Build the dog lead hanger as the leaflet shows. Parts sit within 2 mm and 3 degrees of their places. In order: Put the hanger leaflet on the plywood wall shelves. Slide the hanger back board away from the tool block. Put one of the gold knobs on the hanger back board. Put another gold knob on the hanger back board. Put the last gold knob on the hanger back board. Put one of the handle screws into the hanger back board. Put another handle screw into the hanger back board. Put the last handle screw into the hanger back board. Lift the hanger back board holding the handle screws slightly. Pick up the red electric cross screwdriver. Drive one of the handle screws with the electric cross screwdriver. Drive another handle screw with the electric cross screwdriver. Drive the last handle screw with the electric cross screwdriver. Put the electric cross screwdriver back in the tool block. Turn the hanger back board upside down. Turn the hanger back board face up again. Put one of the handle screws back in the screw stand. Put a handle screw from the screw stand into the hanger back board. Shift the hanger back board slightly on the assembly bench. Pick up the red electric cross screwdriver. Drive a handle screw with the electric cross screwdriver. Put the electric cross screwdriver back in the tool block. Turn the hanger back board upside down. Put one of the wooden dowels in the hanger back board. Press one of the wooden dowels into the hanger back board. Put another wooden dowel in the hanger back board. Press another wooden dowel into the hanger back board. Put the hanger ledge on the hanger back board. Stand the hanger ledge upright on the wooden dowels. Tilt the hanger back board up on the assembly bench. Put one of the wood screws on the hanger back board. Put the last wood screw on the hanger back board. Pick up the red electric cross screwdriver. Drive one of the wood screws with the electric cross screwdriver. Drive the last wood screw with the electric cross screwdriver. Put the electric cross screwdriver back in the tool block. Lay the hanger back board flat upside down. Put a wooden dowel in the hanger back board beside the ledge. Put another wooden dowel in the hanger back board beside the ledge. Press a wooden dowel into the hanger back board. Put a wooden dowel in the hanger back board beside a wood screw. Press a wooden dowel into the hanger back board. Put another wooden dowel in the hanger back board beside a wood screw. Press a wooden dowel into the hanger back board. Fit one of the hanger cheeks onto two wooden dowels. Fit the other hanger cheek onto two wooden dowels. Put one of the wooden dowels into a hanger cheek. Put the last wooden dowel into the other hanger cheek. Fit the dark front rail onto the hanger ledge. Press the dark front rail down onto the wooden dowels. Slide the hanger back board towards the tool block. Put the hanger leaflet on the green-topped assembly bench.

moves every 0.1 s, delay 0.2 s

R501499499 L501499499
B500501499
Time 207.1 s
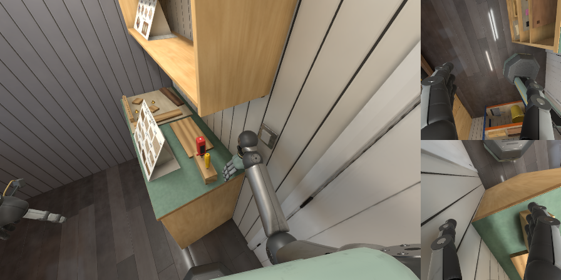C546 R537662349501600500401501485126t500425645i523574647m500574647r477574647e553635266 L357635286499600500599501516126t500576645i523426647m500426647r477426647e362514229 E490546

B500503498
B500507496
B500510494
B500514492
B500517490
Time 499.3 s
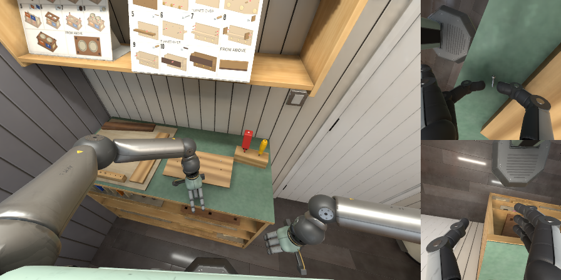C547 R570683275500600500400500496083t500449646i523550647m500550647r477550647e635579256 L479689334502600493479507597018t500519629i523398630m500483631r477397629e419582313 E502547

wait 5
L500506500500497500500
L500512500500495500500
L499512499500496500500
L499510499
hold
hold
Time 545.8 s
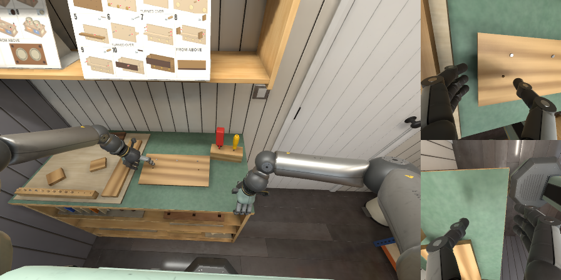C547 R533676318489599510499510401083t500449646i523550647m500550647r477550647e608582292 L407676367525595518597476490084t500552645i523450647m500450647r477450647e377562293 E502547

R487496515504483499500e487493512
R486496515504482499500
R486497515504482499500
R486497516504482499500
R485496516504483499500
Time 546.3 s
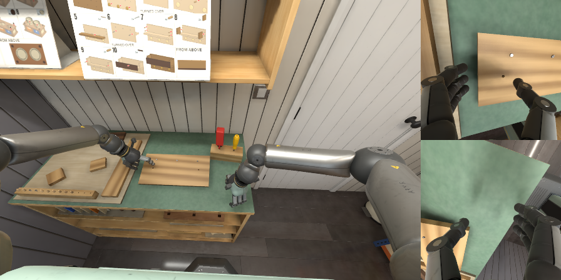C547 R524675327486598513535517408083t500449646i523550647m500550647r477550647e602580298 L407676367525595519597476490084t500552645i523450647m500450647r477450647e377562293 E502547

R485496516505482499500
R485496517505482499500
R484496518505482499500
R484496518505483499500
R484496517505483498500
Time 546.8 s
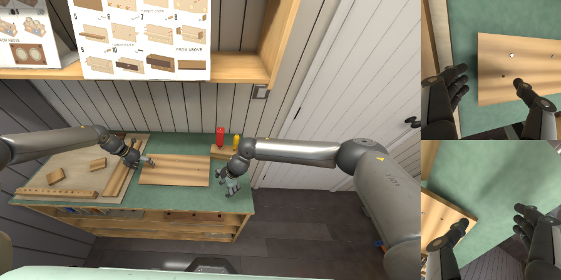C547 R516673337484597516564523427083t500449646i523550647m500550647r477550647e594577303 L407676367525595518597476490084t500552645i523450647m500450647r477450647e377562293 E502547

R483496518505482498500
R484496518505483498500
R483495519505483499500
R483496519505482499500
R484496519505482498500
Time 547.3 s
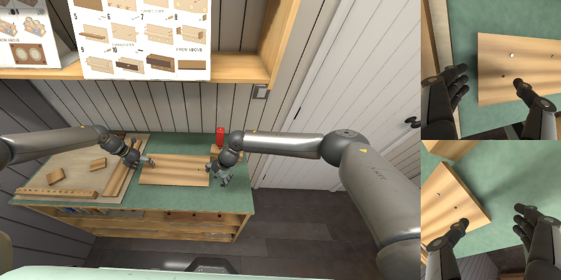C547 R507672346482597519583525451083t500449646i523550647m500550647r477550647e584574308 L407676367525595518597476490084t500552645i523450647m500450647r477450647e377562293 E502547

R483495519505483498500
R483496519505483498500
R484499517505483499500
R486502516505485499500
R491508511503489499500
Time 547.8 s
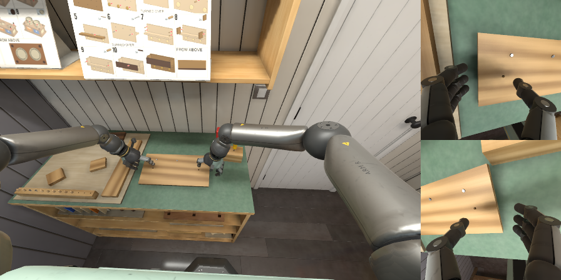C547 R497670359478596520596525486083t500449646i523550647m500550647r477550647e573571311 L407676367525595518597476490084t500552645i523450647m500450647r477450647e377561293 E502547

R495513505502494499500
R499513500
R501506499
hold
hold
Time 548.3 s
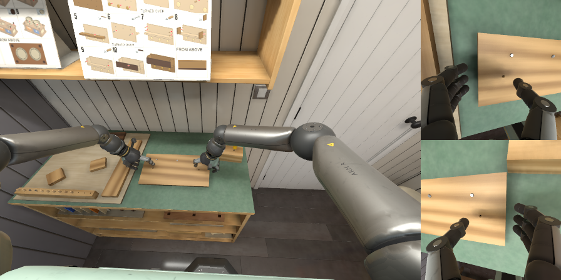C547 R493675363477595521597523500083t500449646i523550647m500550647r477550647e566572312 L407676367525595518597476490084t500552645i523450647m500450647r477450647e377561293 E502547

hold
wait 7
R503499499
L502498498
hold
hold
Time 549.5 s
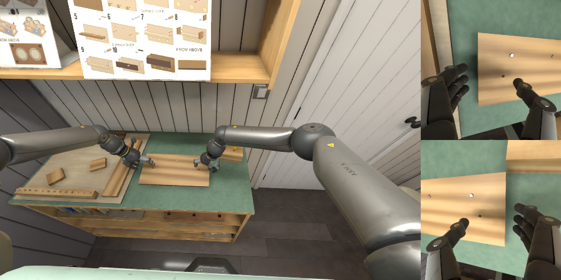C547 R493675363477595521597523500083t500449646i523550647m500550647r477550647e566572312 L407676367525595518597476490084t500552645i523450647m500450647r477450647e377561293 E502547

L500499499
R501500498 L501500499
R499506498 L503506498
R498512498 L506512498
R497512498 L506512498
R497507500500500501500 L505507499
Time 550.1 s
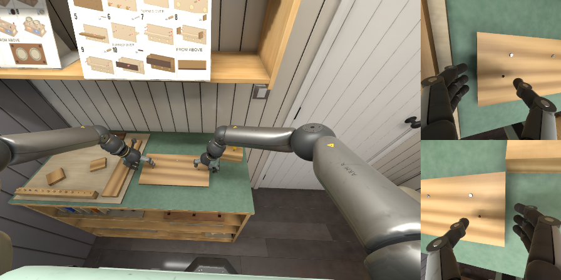C547 R493676363477595521597523500083t500449646i523550647m500550647r477550647e566573312 L408677367525595519597476490084t500552645i523450647m500450647r477450647e378562293 E502547

R496503499 L507503499
R494501499 L509501498
R490499499 L512499498
R488499499 L514499498
R488499499 L515498498e507498508
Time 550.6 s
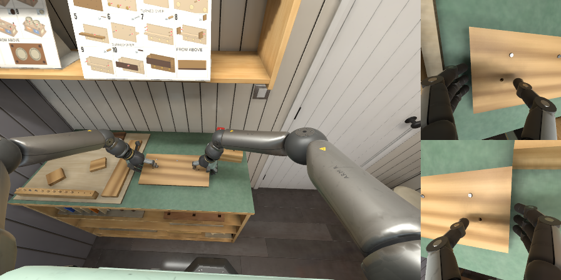C547 R490681363476595521597524500083t500449646i523550647m500550647r477550647e562576311 L411681366525595518597476490084t500552645i523450647m500450647r477450647e380565295 E502547

R486498499t500499499i500498500r500498500 L516498498i500503500e507498507
R488498499i500494500m500494500r500494500 L514499499m500506500r500505500
Ri500491500m500491500r500491500 L511499499500501499500i500509501m500509501r500509501
Ri500488501m500488501r500488501 L510499499i500512501m500512501r500512501
Ri500487501m500486501r500486501 Li500514501m500513501r500513501
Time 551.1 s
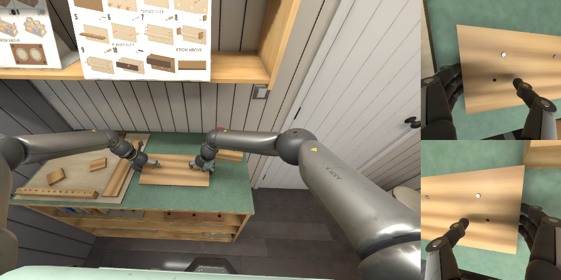C547 R486681363479595521598522499092t500449645i523558646m500558646r477558646e557576311 L415682366524595519597478491091t500551645i523442646m500442646r477442646e381564296 E502547

R492498498i500485501m500485501r500485501 Li500515501m500515501r500515501
Ri500484502m500484501r500484502 Li500516501m500516501r500516501
Ri500483502m500483501r500483502 Li500517501m500517501r500517501
R491496498i500483501m500482501r500482501 L511496499i500518501m500518501r500517501
R490491498499498503500i500482501m500482501r500482501 L512491500498502497500i500519501m500518501r500518501
